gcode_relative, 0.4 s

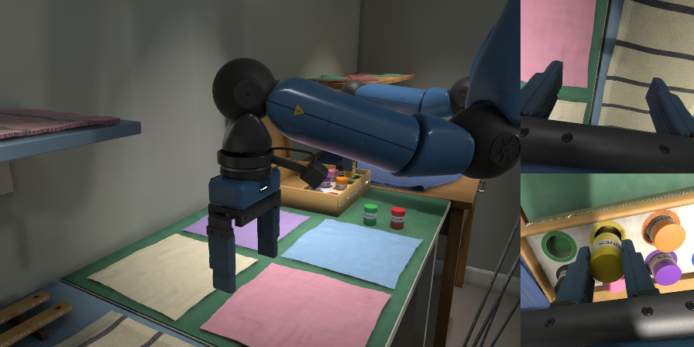R 543 -300 102, -1 0 -100, 1 100 0, 33. L 412 485 166, 0 0 -100, 0 100 0, 94. Base. Camera 146 886 426, 50 -82 -27, -85 -52 -1

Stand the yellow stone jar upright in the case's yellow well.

T1 G91 G1 X0.9 Y0.4 Z-11.2 A0.0 B0.0 C0.0 S30.4
